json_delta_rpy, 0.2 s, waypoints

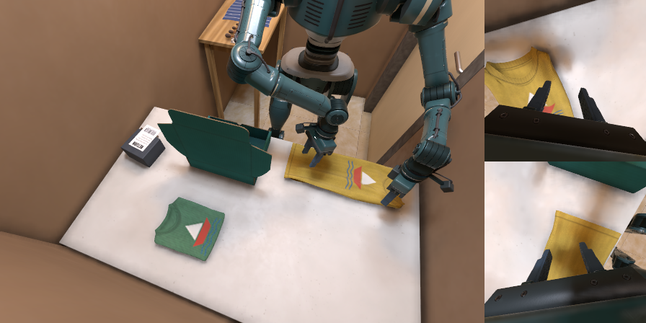R 417 23 103, 21 -15 -97, -87 -47 -11, 54. L 506 294 98, 19 -1 -98, 80 -58 16, 54. Base. Camera 878 -81 832, -47 -16 -87, -24 97 -4

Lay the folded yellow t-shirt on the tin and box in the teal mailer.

{"right": {"position": {"x": -40.5, "y": 25.8, "z": -6.8}, "rotation": {"roll": -4.0, "pitch": -4.8, "yaw": 20.1}}, "left": {"position": {"x": -5.6, "y": -25.1, "z": -8.4}, "rotation": {"roll": 2.5, "pitch": 0.7, "yaw": -17.5}}, "base": {"forward": 0.5, "left": -0.4, "turn_left": 0.0}}
